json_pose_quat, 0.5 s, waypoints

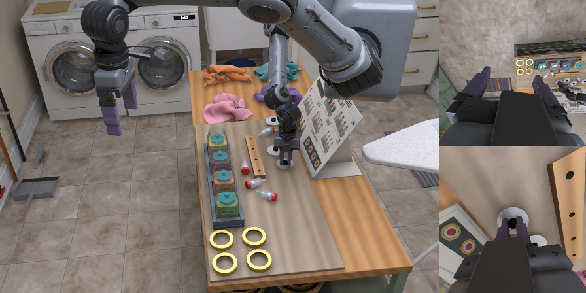R 178 -203 35, 0 -1 -100, 100 1 0, 18. L 527 419 606, 0 0 -100, 0 -100 0, 94. Base. Camera 173 1188 1121, 15 -79 -59, -99 -16 -3
{"right": {"position": [0.178, -0.203, 0.035], "rotation": [0.002, 0.705, 0.710, -0.002], "gripper": 0.018}, "left": {"position": [0.527, 0.419, 0.606], "rotation": [0.000, 1.000, 0.000, 0.000], "gripper": 0.094}, "base": [0.000, 0.000, 0.000]}

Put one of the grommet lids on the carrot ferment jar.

{"right": {"position": [0.231, -0.152, 0.124], "rotation": [0.001, 0.704, 0.710, 0.000], "gripper": 0.000}, "left": {"position": [0.527, 0.419, 0.607]}}
